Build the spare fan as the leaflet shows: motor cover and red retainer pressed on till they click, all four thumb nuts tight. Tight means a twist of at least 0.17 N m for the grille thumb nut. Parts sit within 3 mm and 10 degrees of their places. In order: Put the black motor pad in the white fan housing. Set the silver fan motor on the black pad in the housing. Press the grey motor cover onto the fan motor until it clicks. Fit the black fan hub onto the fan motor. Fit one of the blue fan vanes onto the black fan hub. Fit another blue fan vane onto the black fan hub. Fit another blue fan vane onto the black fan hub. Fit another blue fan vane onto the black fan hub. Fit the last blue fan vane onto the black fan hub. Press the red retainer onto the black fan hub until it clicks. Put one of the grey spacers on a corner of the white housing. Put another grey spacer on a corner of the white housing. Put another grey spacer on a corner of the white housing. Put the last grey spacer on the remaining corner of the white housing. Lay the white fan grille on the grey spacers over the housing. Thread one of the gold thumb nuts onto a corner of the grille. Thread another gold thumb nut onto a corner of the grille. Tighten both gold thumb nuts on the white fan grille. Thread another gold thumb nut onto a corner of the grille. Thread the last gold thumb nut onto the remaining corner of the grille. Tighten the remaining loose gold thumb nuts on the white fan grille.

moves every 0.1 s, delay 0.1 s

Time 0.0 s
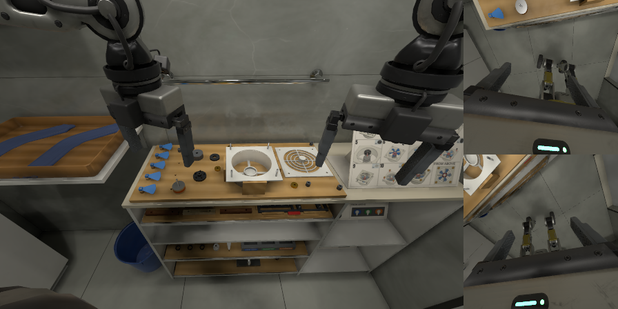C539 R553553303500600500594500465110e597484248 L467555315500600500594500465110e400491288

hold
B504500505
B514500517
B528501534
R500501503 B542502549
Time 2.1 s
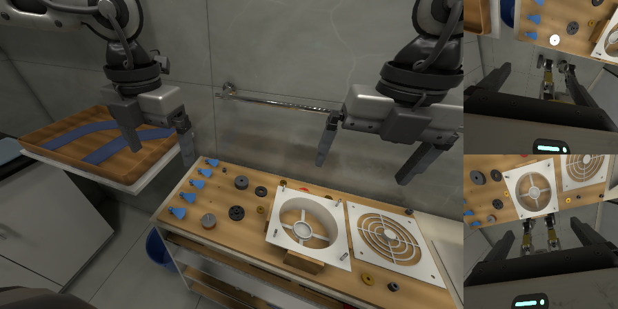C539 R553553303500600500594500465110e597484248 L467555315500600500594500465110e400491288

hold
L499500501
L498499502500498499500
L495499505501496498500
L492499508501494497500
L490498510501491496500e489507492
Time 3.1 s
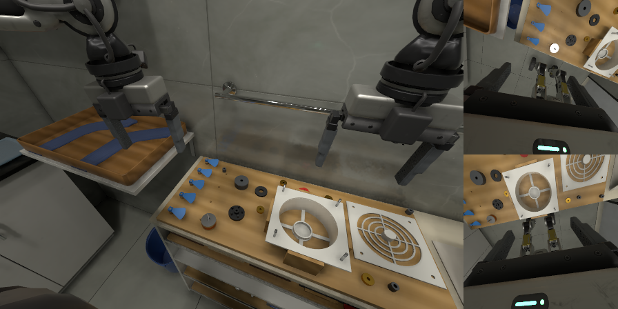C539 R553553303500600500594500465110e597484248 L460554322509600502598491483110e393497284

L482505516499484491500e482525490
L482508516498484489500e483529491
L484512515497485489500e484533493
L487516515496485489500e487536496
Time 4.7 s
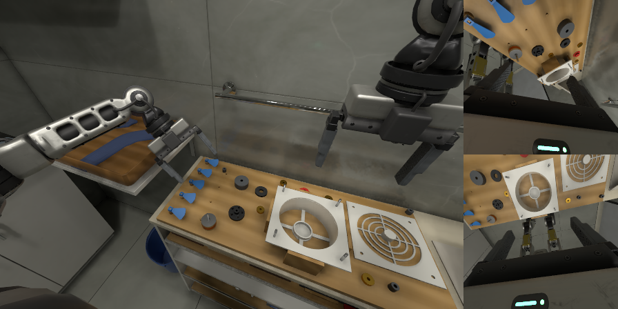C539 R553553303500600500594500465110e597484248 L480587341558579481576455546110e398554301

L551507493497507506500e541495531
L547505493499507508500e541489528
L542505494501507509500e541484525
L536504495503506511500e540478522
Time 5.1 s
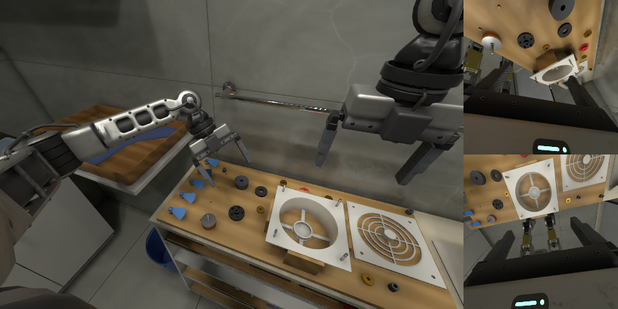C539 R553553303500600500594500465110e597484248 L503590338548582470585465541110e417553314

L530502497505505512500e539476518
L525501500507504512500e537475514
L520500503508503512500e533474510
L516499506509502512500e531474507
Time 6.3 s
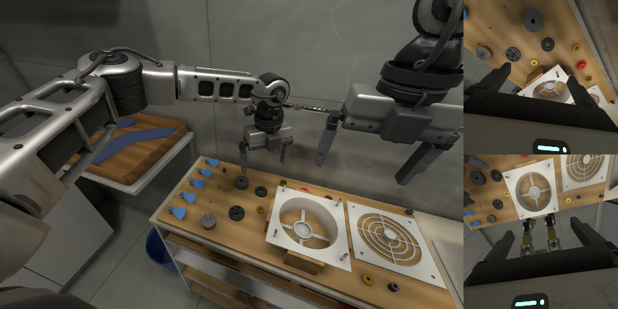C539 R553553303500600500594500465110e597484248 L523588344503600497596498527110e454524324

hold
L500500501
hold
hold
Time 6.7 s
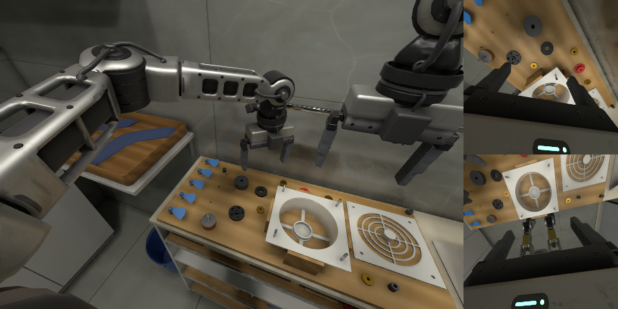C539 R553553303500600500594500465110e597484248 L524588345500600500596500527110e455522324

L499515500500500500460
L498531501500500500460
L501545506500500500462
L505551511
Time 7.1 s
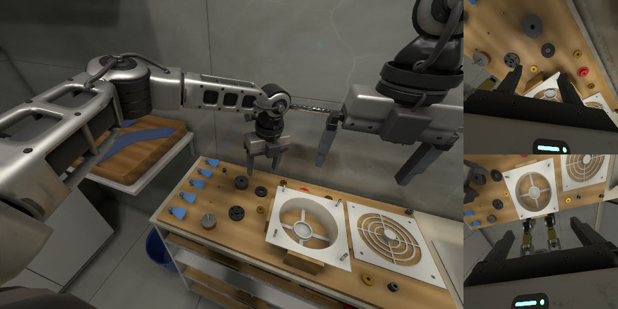C539 R553553303500600500594500465110e597484248 L523597346500600500596500527070e455526324

L506549512
L506541512
L503527507
L501514502
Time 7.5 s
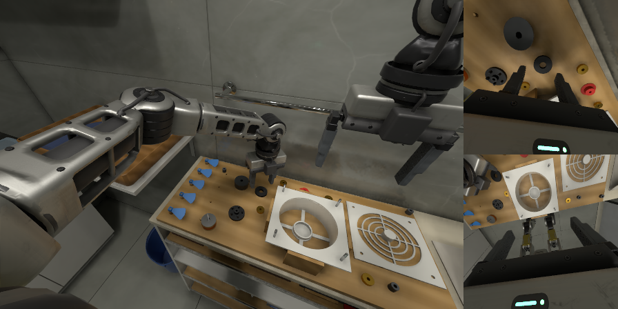C539 R553553303500600500594500465110e597484248 L526616350500600500596500527058e462538324

L500505501
L501501500
hold
hold
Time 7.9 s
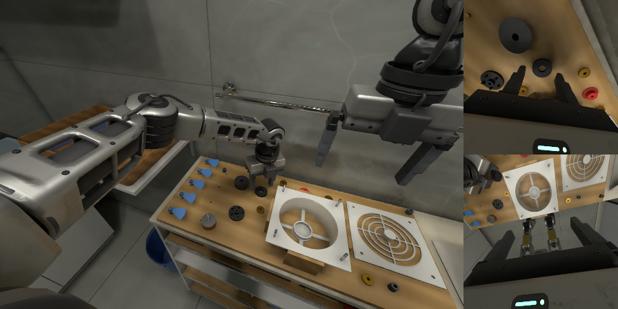C539 R553553303500600500594500465110e597484248 L526619351500600500596500527058e463540323

L501507501
L502515501
L501517500
L501514501
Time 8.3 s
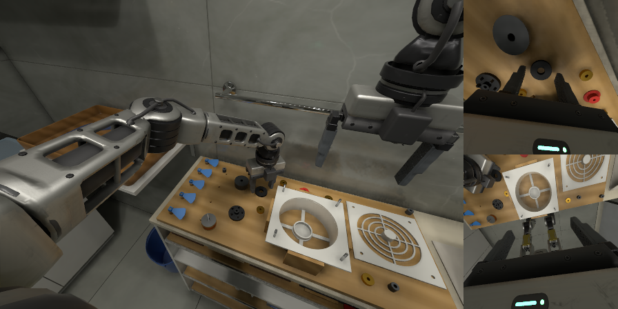C539 R553553303500600500594500465110e597484248 L526623351500600500596500527058e464542323

L500509501
hold
L500500500
L500499500500500500476
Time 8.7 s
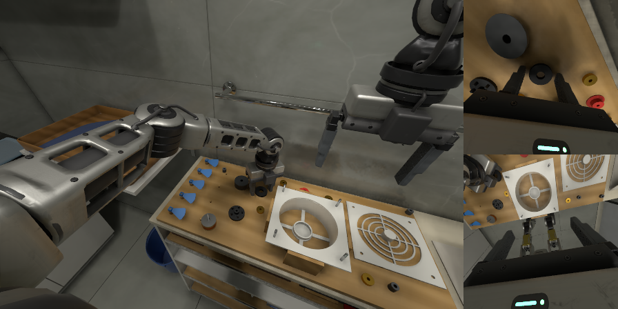C539 R553553303500600500594500465110e597484248 L526626351500600500596500527058e466545322

hold
hold
hold
hold
hold
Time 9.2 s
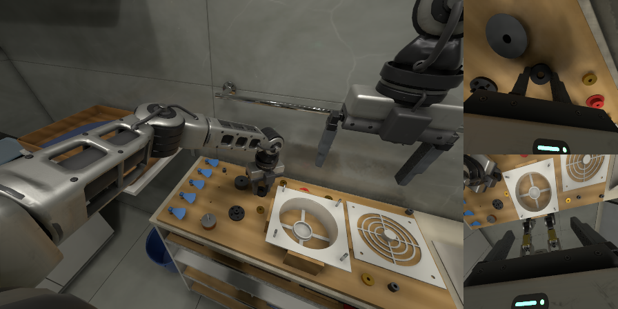C539 R553553303500600500594500465110e597484248 L526626351500600500596500527039e466545322

R511507495 L500495500
R523516489 L500490500
R534523484 L501484500
R540526481 L501481499
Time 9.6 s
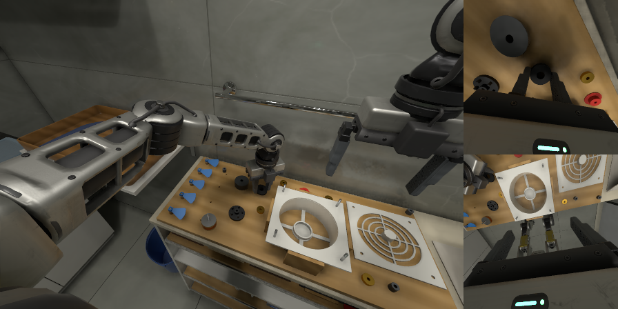C539 R559558300500600500594500465110e601486245 L526623351500600500596500527039e465543322

R543528480e534528474 L500478500502500499500
R543528480e536539473 L499477500503500499500e492481503
R543528480e534544471 L500475500504500499500
R543528479e527539467 L501474497504500499500
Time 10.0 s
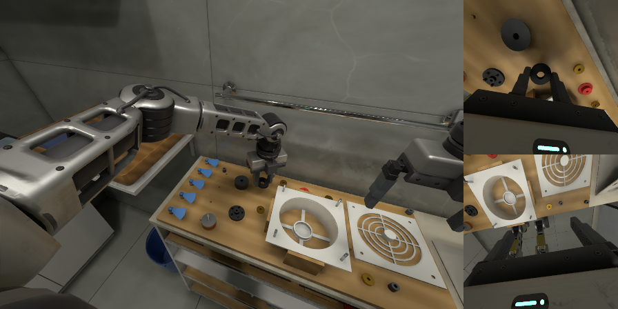C539 R578570292500600500594501466110e616498234 L526613351501600504596498527039e462537324

R543528479e521537465 L503480484
R543527479e516535464 L506487470499500500500
R543527479e511533464 L510491460
R542527479 L515493455498500501500
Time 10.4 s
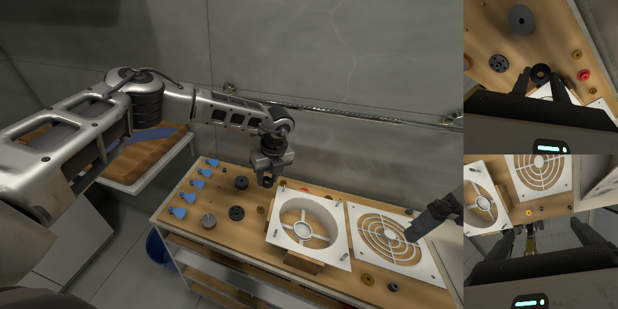C539 R597582282499600500594501466110e625516219 L528605342502600506596496527039e460530324

R536523482 L523498458497500501500
R528517487 L531503465497500501500
R515510493 L534512469497500501500
R505503498 L534519471
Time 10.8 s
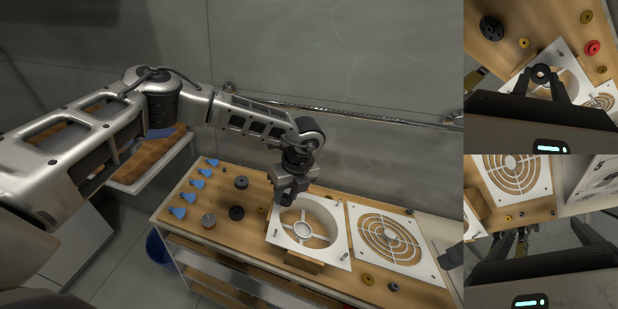C539 R611591276499600500594501466110e627525206 L539605325500600502596499527038e468529322

L530523475498500500500
L523524481
L513520489
L504516496
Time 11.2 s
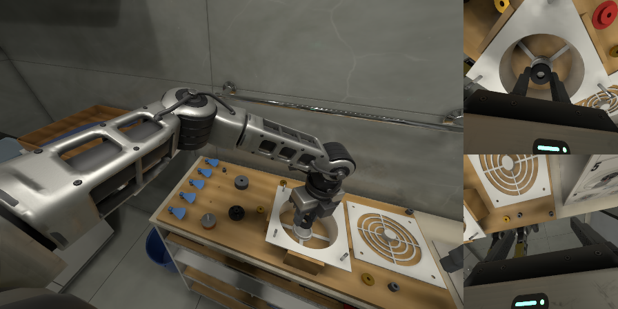C539 R612591275500600500594500466110e627526206 L551615315500600500596500527038e482536317

L500512500
L500509501
hold
L500501500
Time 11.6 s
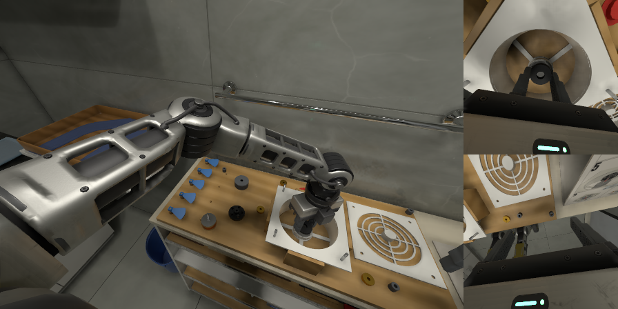C539 R612591275500600500594500466110e627526206 L551619315500600500596500527038e483540316

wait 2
L500501500
L500502499
L500506499
L500508500500500500514
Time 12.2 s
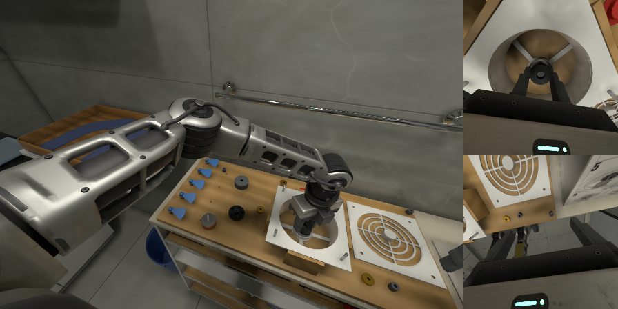C539 R612591275500600500594500466110e627526206 L551620315500600500596500527038e484540316

L500506500
hold
hold
hold
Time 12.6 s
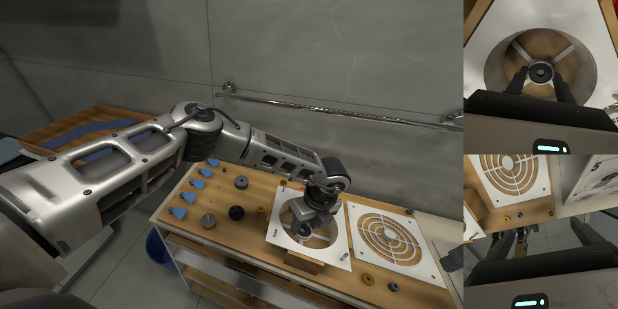C539 R612591275500600500594500466110e627526206 L551622315500600500596500527052e484542316

hold
L500495500
L499489500500500500508
L495477501
L489468502
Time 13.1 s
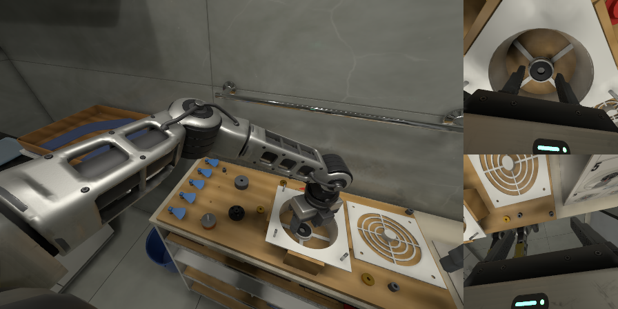C539 R611591275500600500594500466110e627526206 L551619314500600500596500527060e483540316

L474468503
L460474505
L451483507
L447493507e452485510
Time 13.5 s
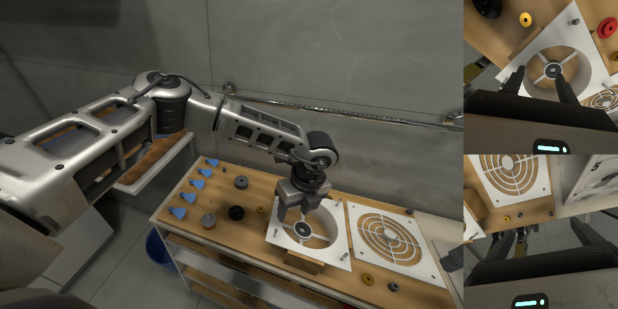C539 R612591275500600500594500466110e627526206 L538606316501600501596499527060e472531321

L446499506e449491507
R500500500 L446501505e449494503
L445503505
L445503504
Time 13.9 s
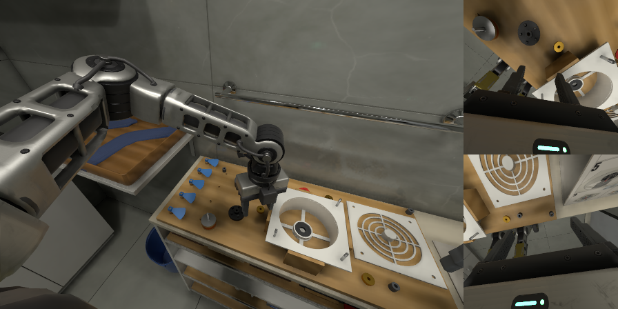C539 R612591275500600500594500466110e627525206 L515605319501600500596499527060e449526325

L446501503
L446501502
L452502502
L462504502e464499486
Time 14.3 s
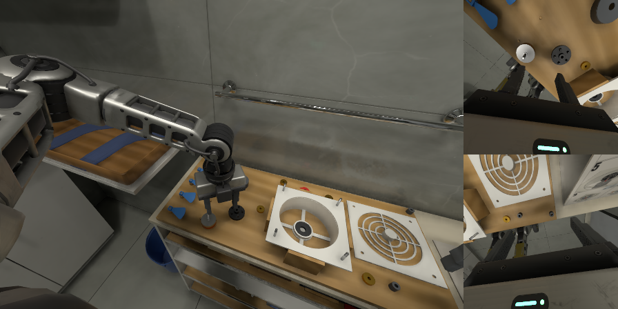C539 R612590275500600500594500466110e627526206 L491605320501600500596499527060e426525321

L478507501
L493508500
L499506500
hold
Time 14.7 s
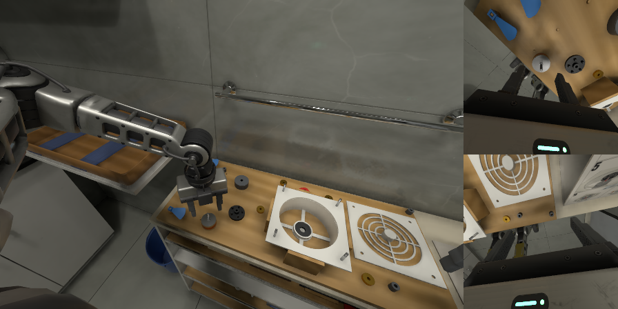C539 R611591275500600500594500466110e627526206 L483609320500600500596500527060e416526317

hold
hold
L501509500
L501519500
L500526500
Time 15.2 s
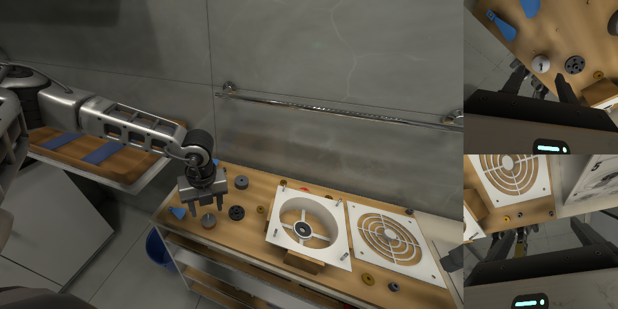C539 R611591275500600500594500466110e627526206 L483610321500600500596500527060e417527317

L500527501
L500523500
L500517500
L500509500
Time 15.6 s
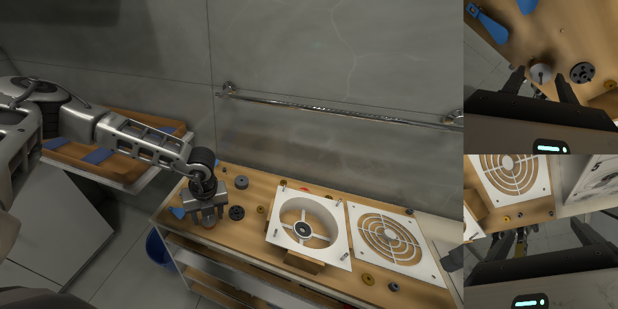C539 R611591275500600500594500466110e627526206 L483621321500600500596500527060e419533319

L500503500
hold
L500500500500500500474
hold
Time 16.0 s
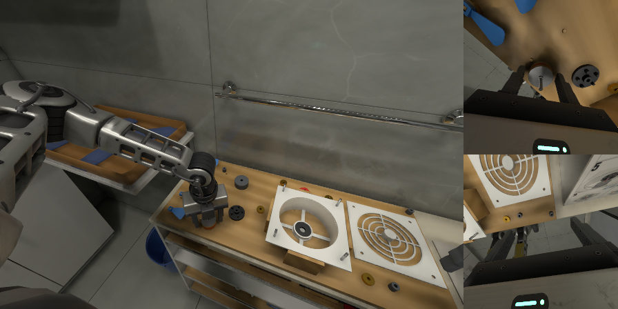C539 R611591275500600500594500466110e627526206 L483624321500600500596500527060e420534319

hold
hold
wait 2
L500496500
L502491500
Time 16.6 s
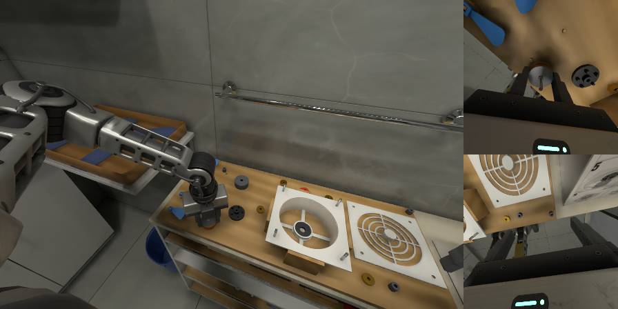C539 R611591275500600500594500466110e627526206 L483624321500600500596500527043e420534319

L514485500
L527480499e524488509
Re500501501 L538476499e533487511
L545474498
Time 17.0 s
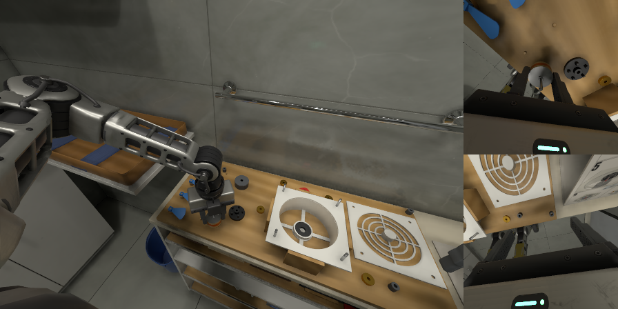C539 R611592275500600500594500466110e627526206 L489619320500600500596500527043e424532321

L547476497
L549475497
L549480495
L551483494
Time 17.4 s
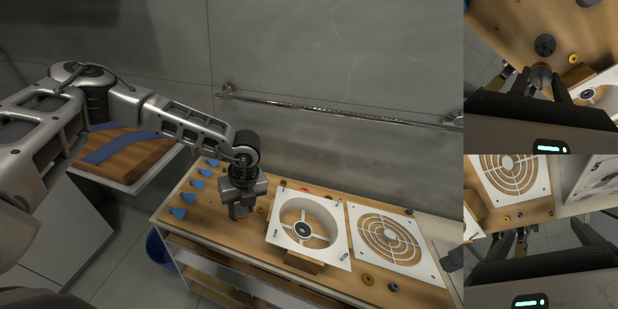C539 R612591275500600500594500466110e627526206 L509607319500600500596500527043e442528324

L552489492
L552496491e549502494
L551507493e550507490
L548517495
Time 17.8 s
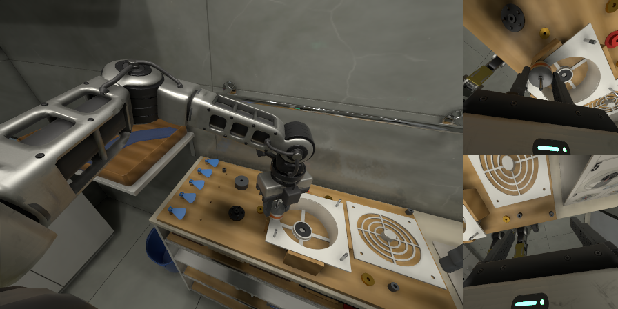C539 R611592275500600500594500466110e627526206 L532603316500600500596501527043e463528323

L541523497
L532524499
L517522500
L505517501
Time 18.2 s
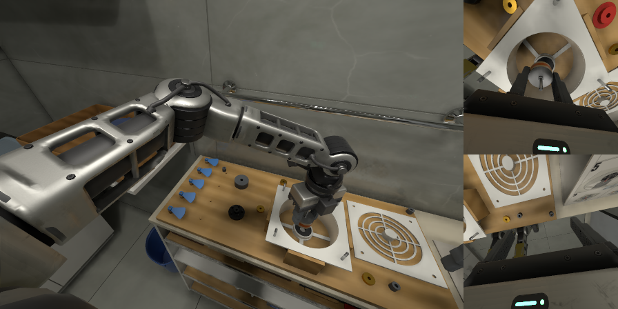C539 R611590275500600500594500466110e627526205 L550611314499600500596501527043e481534317

L500512502
L499509501
hold
hold
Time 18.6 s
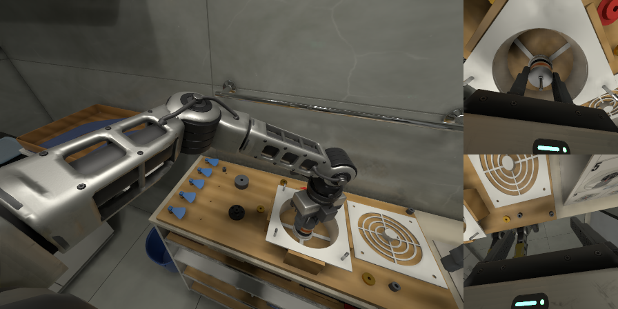C539 R611590275500600500594500466110e627526205 L552617315500600500596500527043e483538316

hold
L500501500
L500502499
L500506499
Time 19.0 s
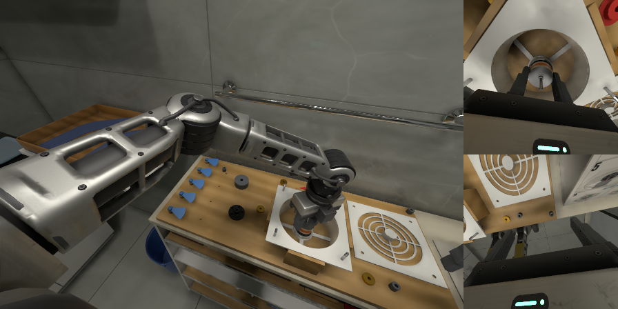C539 R611590275500600500594500466110e627526205 L551617315500600500596500527043e483538316

L500509500
L500507500
hold
hold
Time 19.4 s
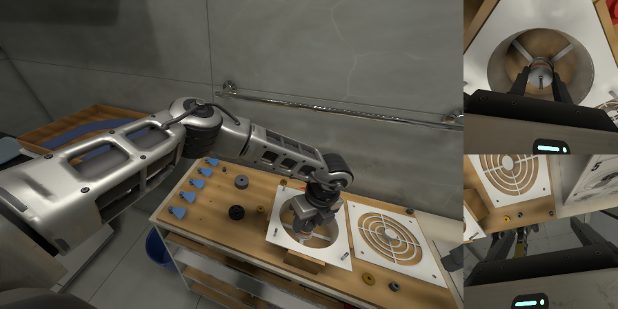C539 R612590275500600500594500466110e627526206 L551620315500600500596500527043e484540316

L500501500500500500513
hold
hold
hold
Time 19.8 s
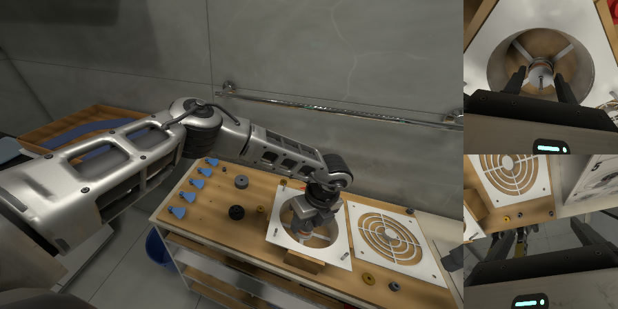C539 R611590275500600500594500466110e627526205 L551620315500600500596500527056e484540316

L500497500
L500491500
L498483502500500500512
L494474504
L486472510501501500500
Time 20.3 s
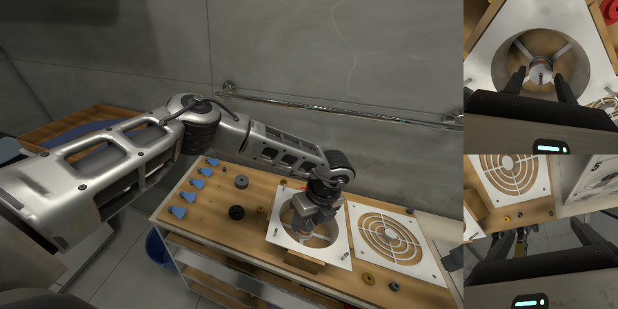C539 R611590275500600500594500466110e627526205 L551616315500600500596500527061e483538317

L474475518502502500500
L465481524502503500500
L461487527502503499500
L461491529502502499500
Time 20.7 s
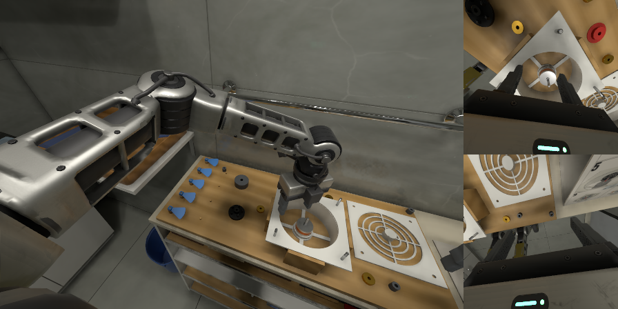C539 R611590275500600500594500466110e627526205 L541605322501600503597499524068e471530321

L463492531502502500500
L466495534502503500500e468494504
L469500538502503500500e473496502
L472505540502502500500
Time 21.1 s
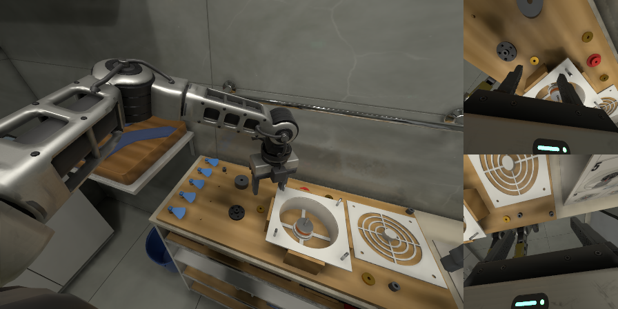C539 R611591275500600500594500466110e627526206 L525602335502600506598497520068e455527324

L473507541502502499500
L475507539502502499500
L478508535502501500500
L485513524500501501500
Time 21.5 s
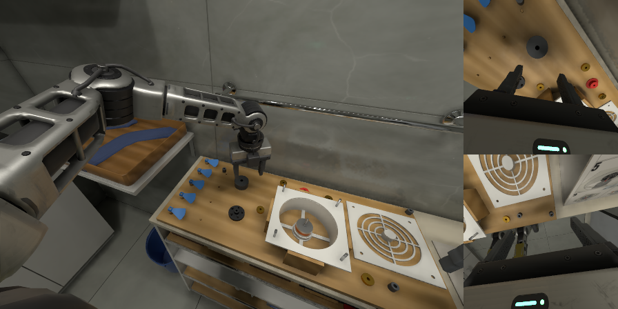C539 R612591275500600500594500466110e627526206 L513605353504600509598495517068e446529325

L493522511497500502500
L499523502495500502500
L501518499495500502500
L501511499496500501500
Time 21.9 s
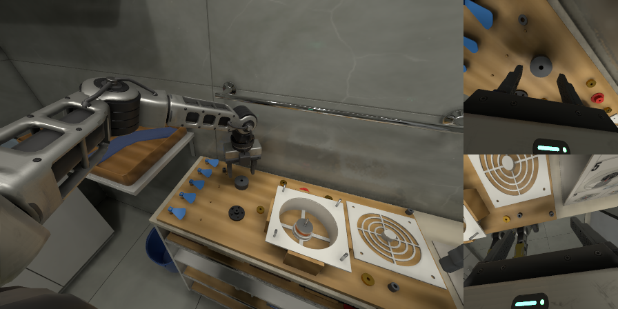C539 R611591275500600500594500466110e627526206 L509613359502600505599498516068e447535325

L500507500497500501500
L500504500
hold
hold
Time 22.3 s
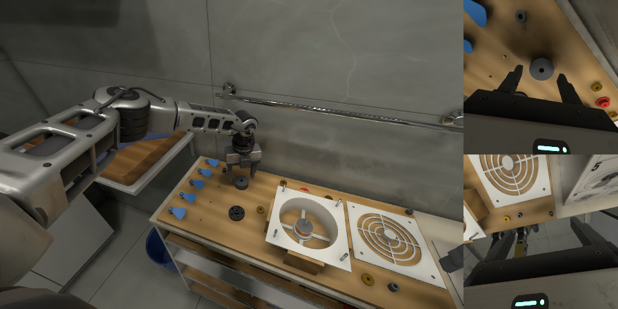C539 R611591275500600500594500466110e627526206 L509617359500600500599500516068e450538325

L500508501
L501515501
L501518500
L501515500
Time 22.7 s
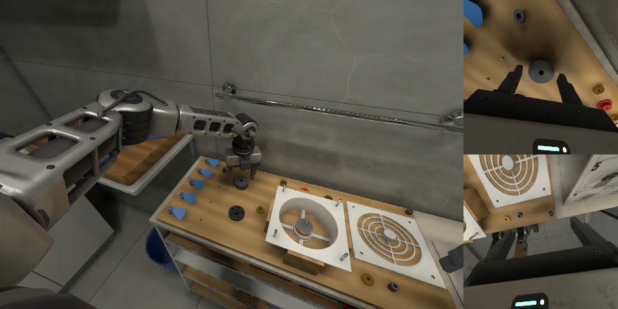C539 R611591275500600500594500466110e627526206 L509620360500600500599500517068e451540325

L500509500
hold
hold
L500500500500500500474
